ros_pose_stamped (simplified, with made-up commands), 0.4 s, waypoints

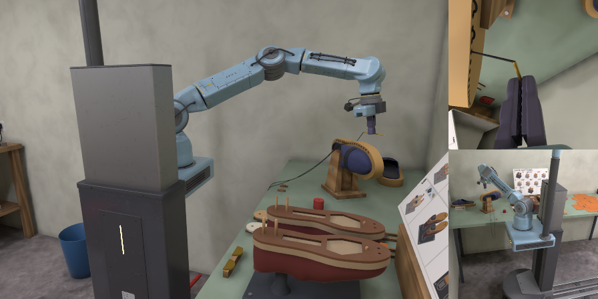R 286 -648 1031, -7 -12 -99, 87 -49 0, 2. Base. Camera -826 -557 1222, 90 36 -24, 37 -93 -2
pose: {position: {x: 0.2860, y: -0.6476, z: 1.0305}, orientation: {x: 0.861, y: 0.504, z: -0.059, w: 0.036}}
gripper: {position: 0.0015}
base: {forward: 0.0000, left: 0.0000, turn_left: 0.000}

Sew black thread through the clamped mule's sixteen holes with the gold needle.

pose: {position: {x: 0.2854, y: -0.6578, z: 1.0325}, orientation: {x: 0.989, y: 0.144, z: -0.046, w: 0.009}}
gripper: {position: 0.0000}
base: {forward: -0.0001, left: 0.0000, turn_left: 0.000}
